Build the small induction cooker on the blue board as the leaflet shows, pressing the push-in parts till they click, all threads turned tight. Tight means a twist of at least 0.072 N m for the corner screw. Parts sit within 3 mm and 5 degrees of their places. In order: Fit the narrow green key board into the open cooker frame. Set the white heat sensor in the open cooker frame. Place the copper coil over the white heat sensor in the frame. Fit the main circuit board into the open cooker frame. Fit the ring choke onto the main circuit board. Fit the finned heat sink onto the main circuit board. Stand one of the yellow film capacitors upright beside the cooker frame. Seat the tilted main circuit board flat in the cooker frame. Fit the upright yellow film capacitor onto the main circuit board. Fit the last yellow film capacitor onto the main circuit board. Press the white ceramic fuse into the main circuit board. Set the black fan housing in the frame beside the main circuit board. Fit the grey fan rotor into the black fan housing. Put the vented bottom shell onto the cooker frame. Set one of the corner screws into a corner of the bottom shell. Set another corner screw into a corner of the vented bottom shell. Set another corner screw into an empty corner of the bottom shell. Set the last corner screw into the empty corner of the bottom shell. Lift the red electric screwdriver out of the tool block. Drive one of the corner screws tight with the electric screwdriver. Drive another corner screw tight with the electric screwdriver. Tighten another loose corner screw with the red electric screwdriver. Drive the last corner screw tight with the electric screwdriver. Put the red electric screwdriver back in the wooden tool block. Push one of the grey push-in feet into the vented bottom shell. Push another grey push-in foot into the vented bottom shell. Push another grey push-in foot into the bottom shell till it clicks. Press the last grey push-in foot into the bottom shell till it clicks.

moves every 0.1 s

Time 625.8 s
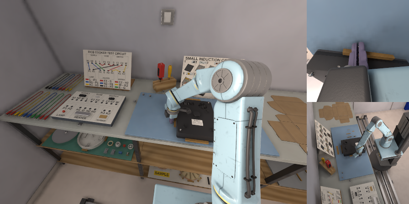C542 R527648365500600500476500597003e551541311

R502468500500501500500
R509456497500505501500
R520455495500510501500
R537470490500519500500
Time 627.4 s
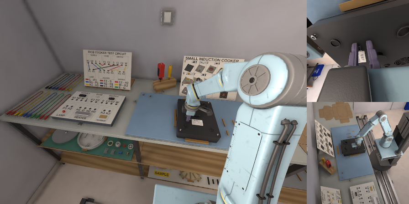C542 R549635359500600500515500599019e558532297

R500500500
R500500497
R500499495500501500500
R500494496500506498500
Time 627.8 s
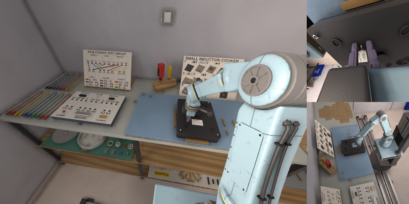C542 R549635358500600500517500599019e558532296

R500489499499513496500
R500490501498521493500
R501495502496528491500
R501498502495531491500
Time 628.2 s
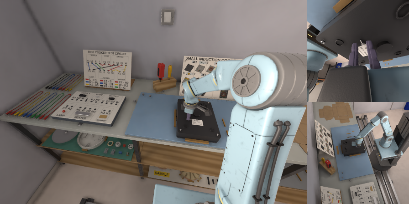C542 R549631358510599494550500587019e553531296

R501499502494532491500
R501499501493532491500
R500500502492532492500
R501499502491531494500
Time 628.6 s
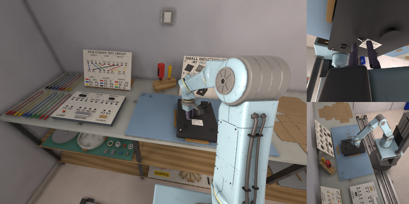C542 R549631359515596477585500552019e549535303

R501499502490532496500
R501500501489532497500
R501500501489532497500
R501499502489531499500
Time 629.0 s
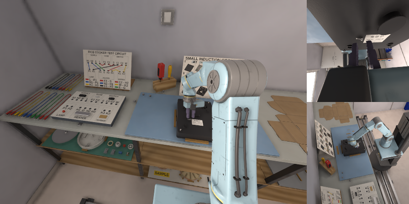C542 R550630360502590457600500505019e548541311

R501499502489531501500
R501500502490531502500
R501499501490532503500
R501499501490531504500
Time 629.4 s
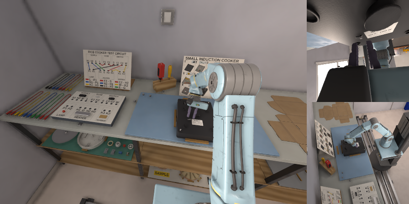C542 R550630360475582449591501458019e553546317

R501499502490531506500e511506507
R501499502491532507500
R501499501492532508500
R501499501493532509500
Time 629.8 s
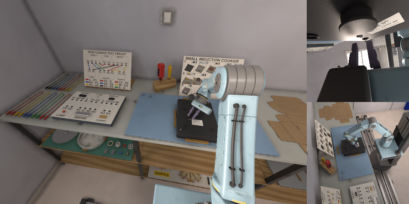C542 R551630361443571458560501420019e558547319

R501499501494532509500
R502499501496531510500
R501499502497531510500
R501500502498532510500
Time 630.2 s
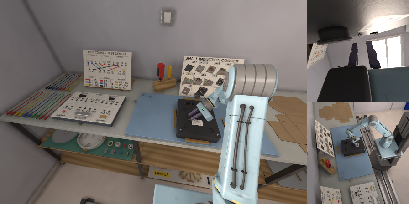C542 R551629362420559487516501401019e562545316

R501501501499530510500
R502506500500523508500
R501510501501514505500
R500508501501507502500
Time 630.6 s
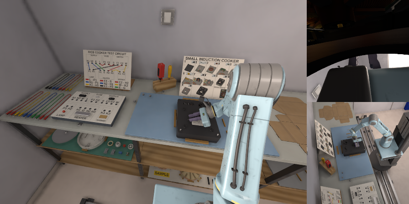C542 R551632362414550513486501401019e564544314

hold
hold
hold
R500502497499501500497
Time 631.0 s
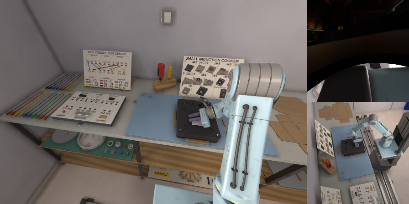C542 R551633362414550514485501401019e564544314

R500504495499502500481
hold
R500501498
R500500499
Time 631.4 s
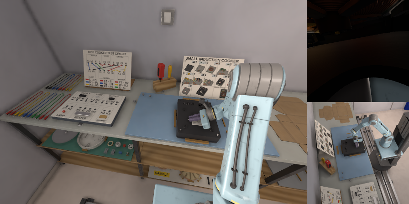C542 R552634361415550515483500401008e564544314

hold
hold
R499491505499497496500
R498483510499493490500
R496485518499487483500
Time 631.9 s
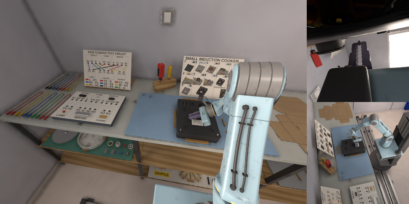C542 R551630363418556510488500401008e561542312

R496494525499482478500e474503506
R495499528500480474500
R495499528503480473500
R495500528505480474500
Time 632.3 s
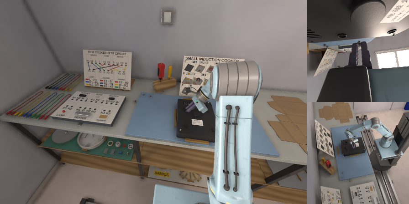C542 R549628374444582490517500401008e550544315

R495501528507480475500
R495501528509480475500
R495500528511480476500
R495500528513480477500
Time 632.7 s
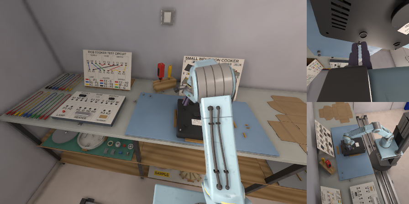C542 R547628387481598491547500411008e538547318

R495501528514480478500
R496501528516480479500
R495503526517481481500
R497507520514485485500
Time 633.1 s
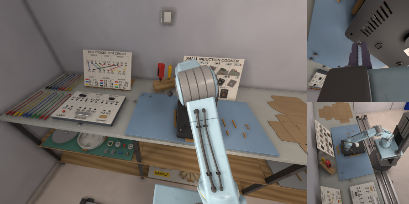C542 R545628399512598513571501429008e528549317

R498511514510489490500
R499509507506494495500
hold
hold
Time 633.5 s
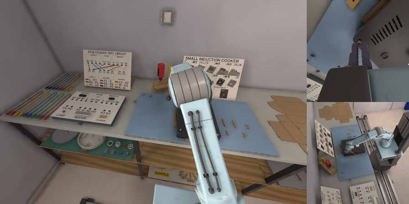C542 R544631403519595524578500437008e524549317

hold
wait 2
R501501500
hold
hold
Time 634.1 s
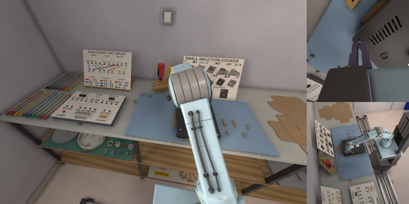C542 R544631403519595524577500437008e524549317

hold
R501502500
R501504501
hold
hold
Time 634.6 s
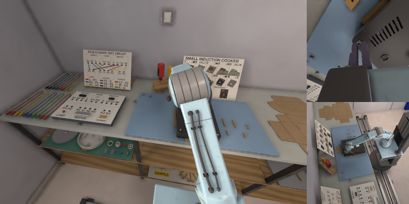C542 R545632403519595524577500437008e524550317

hold
hold
hold
R499499500
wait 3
R500501500
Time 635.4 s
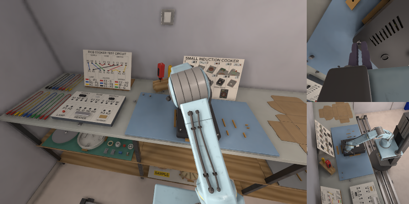C542 R544632403519595524577500437008e524550317

R500503500
R500504500
R501504500
R501505500
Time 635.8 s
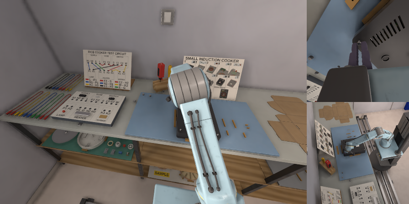C542 R544633403519595524577500437008e524550318

R500506500
R500500500
hold
hold
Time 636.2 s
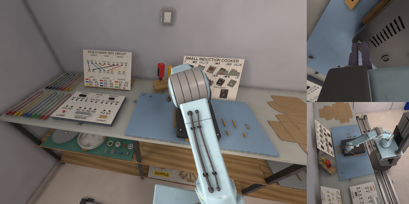C542 R544633403519595524577500437008e524550317

hold
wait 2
R499501501
hold
R499501500
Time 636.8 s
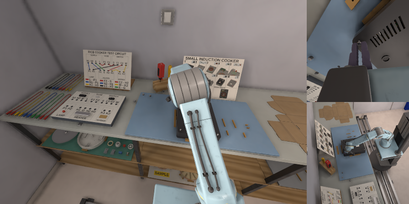C542 R544633403519595524577500437008e524550318

R499501499
hold
R500501499
R501501499
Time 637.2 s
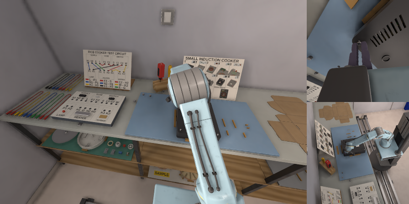C542 R544634403519595524577500437008e524550317

R502500499
R502500500
R501500501
R501500502
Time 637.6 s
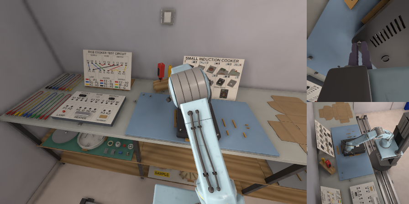C542 R545634403519595524577501437008e524550318

hold
R500500501
R499500501
R499500500
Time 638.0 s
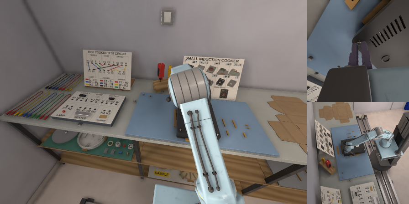C542 R544634403519595524577500437008e524551318

hold
hold
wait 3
R500502500
R500504500
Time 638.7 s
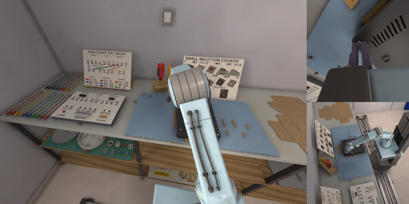C542 R544634403519595524577500437008e524551318

R500504500
R500500500
hold
hold
hold
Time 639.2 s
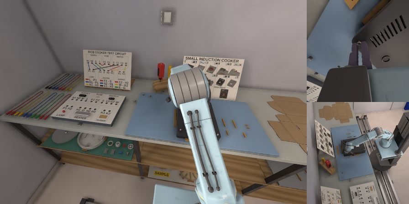C542 R544634403519595524577500437008e524551318

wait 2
R499501500
hold
R499501499
R500501499
R501501499
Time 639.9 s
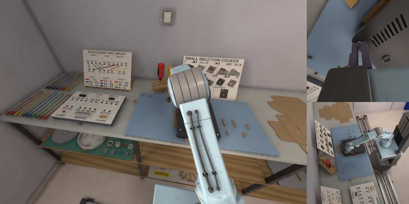C542 R544634403519595524577500437008e524551318

R502500499
R502500500
R502500501
hold
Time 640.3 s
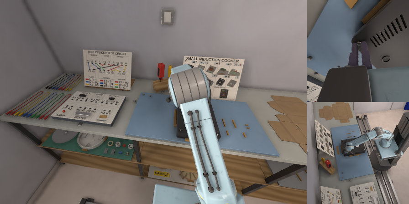C542 R544634403519595524577501437008e524550318

R501501502
hold
R500500502
R500500501
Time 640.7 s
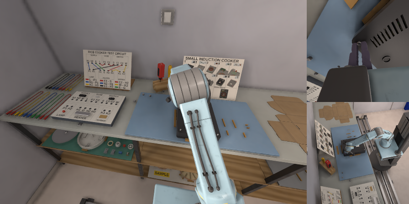C542 R544634403519595524577500437008e524551318

R500500500
hold
R501500500
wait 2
R501500500500500500510
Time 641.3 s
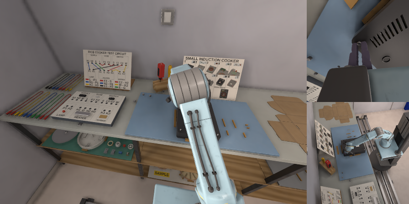C542 R544634403519595524577501437008e524551318

R501500500500500500507
hold
hold
R500500500
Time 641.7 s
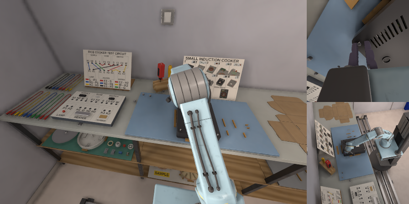C542 R544634403519595524578501437015e524551318

R499500500
R499498500
R499495500
R499490500
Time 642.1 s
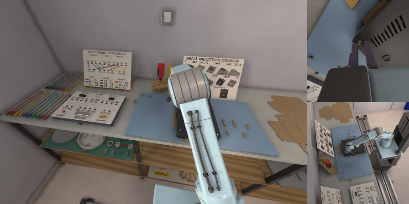C542 R544633403519595524577500437015e524550318

R500487500
R500487500
R500487501
R500491500
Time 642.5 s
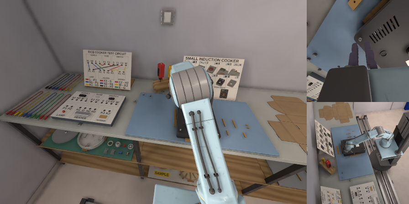C542 R544627403519595524577501437015e525549316

R500496500
hold
hold
hold
B500503500
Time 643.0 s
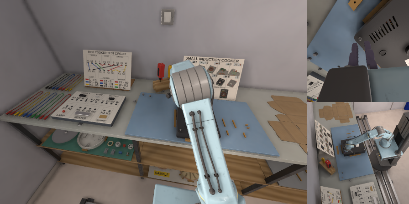C542 R544627403519595524577501437015e525548316

B500513500
B500526500
B500539500
B500549500
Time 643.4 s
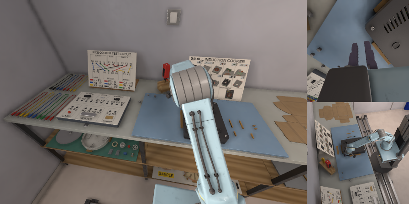C542 R544627403519595524577501437015e527548315

B500556500
R500500500 B500559500
B500556500
B500552500
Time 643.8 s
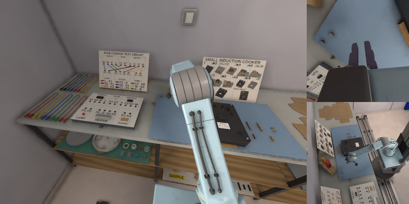C542 R544627403519595524577501437015e528548315

B500545500
B500533500
B499520500
hold
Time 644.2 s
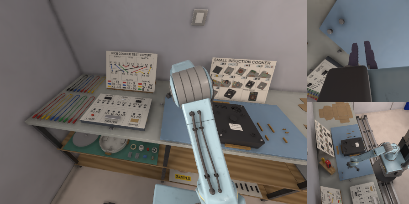C542 R544627403519595524577500437015e525548316

hold
hold
hold
hold
hold
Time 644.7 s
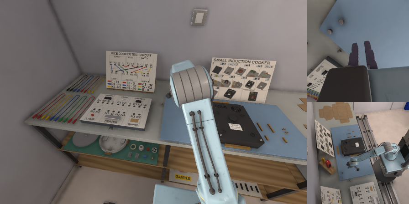C542 R544627403519595524577501437015e525548316

R504492504500495500500
R508483508500488500540
R513481512500482500540
R515483516499477501540
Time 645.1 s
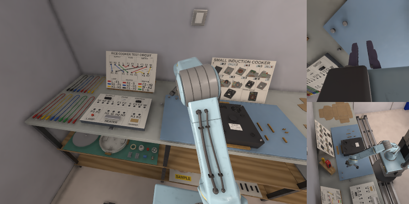C542 R547621406515595527587500450025e531547316

R518485518499474501500
R518485518500474500500
R517485518500474500500
R518485518499474501500
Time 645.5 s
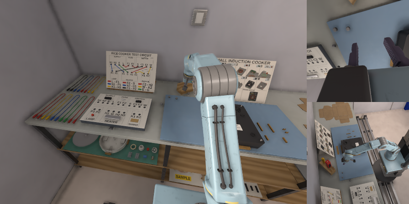C542 R555614414504596529599500488056e544548320

R518485518499474501500
R517485518500474500500
R517485518500474500500
R517486517500476500500
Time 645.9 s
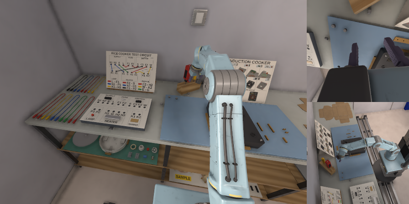C542 R563607422492596527596500527056e556556327

R514489514500480500500
R510492510500485500500
R505496505500492500500
hold
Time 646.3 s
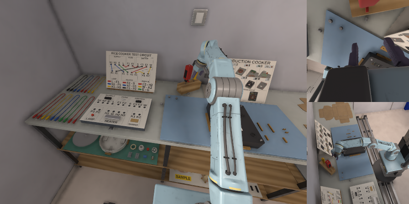C542 R568604426486596525588500548056e562566334

hold
hold
R496498510508501505500
R493495519516502509500
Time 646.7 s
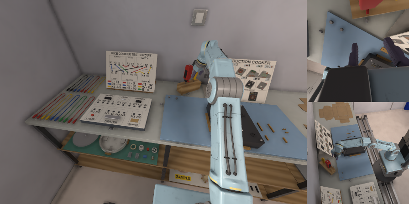C542 R567603428484594529588500548056e563564333

R493493523521502511500
R492493526523502512500
R492493527524503512500
R491495528523503512500
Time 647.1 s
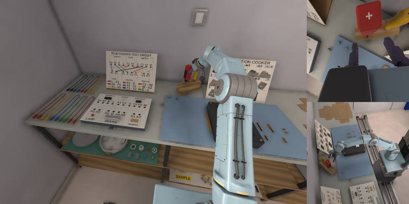C542 R563600439470576558589500546056e568560329

R490500528519502510500
R489508528513502507500
R490511524507501504500
R493510516503500501460
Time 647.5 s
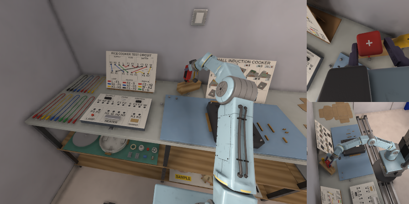C542 R559602451464559572590501544056e571566332

R497507509501500500460
R500503503500501500460
R500500501500501500460
R500500500500500500490
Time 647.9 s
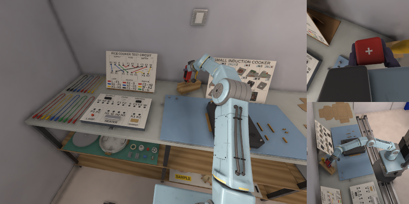C542 R558604453465559573590500543042e570569335

R500500500500500500490
R500500500500500500490
hold
hold
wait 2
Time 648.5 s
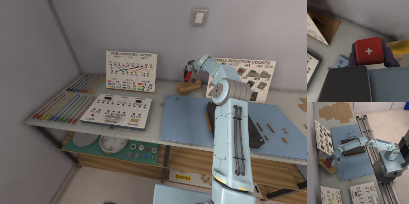C542 R558604453465559573590500543042e570569335

R500490500
R500479500
R500470499
R501467499
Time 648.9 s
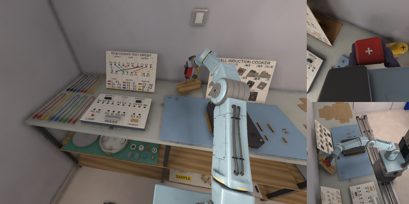C542 R558595453465559573590500543042e569568334

R501468499
R501470497
R506479489
R513487479501501500500
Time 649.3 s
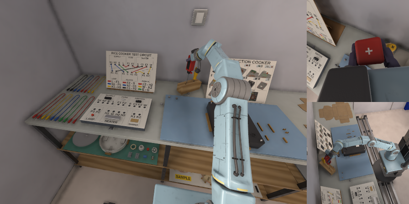C542 R560584450465559573590501543042e568566333

R519493469501502500500
R521498462
R524500457499502500500
R527500453499502500500
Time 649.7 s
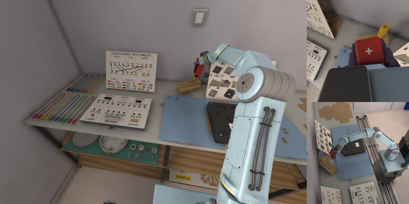C542 R570583433467558574592501540042e574549316

R528500451500502500500e512470456
R530500449500502500500
R529500449499502499500
R530501449499502499500
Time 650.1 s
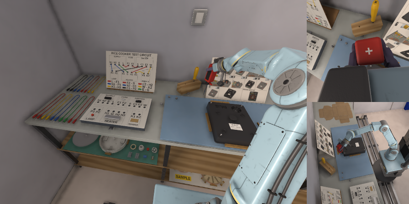C542 R582584410470559575593500537042e579537297

R526502455
R519505468500501500500
R512507480
R506504491
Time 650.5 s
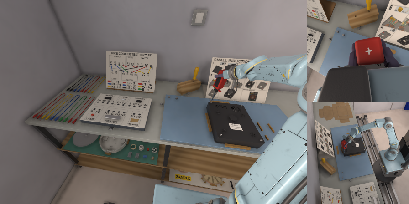C542 R590586398472559576594500535042e581532285

hold
hold
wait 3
R501499500
hold
